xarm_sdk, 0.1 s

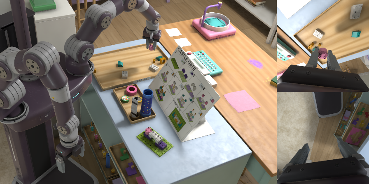R 323 -133 148, 0 0 -100, 0 100 0, 94. L 99 714 159, -7 19 -98, -93 -36 -1, 30. Base. Camera 985 -687 1325, -41 61 -68, 79 61 7
right.set_servo_cartesian([323.0, -133.4, 147.9, -179.9, -0.1, -180.0])
right.set_gripper_position(850)
left.set_servo_cartesian([99.5, 714.5, 158.5, -179.7, 11.6, -68.9])
left.set_gripper_position(275)
base.move(0.0, 0.0, 0.0)

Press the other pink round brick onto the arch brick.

right.set_servo_cartesian([322.9, -133.3, 148.0, -179.9, -0.1, -180.0])
left.set_servo_cartesian([136.1, 675.5, 176.4, -179.9, 10.8, -63.9])
left.set_gripper_position(4)
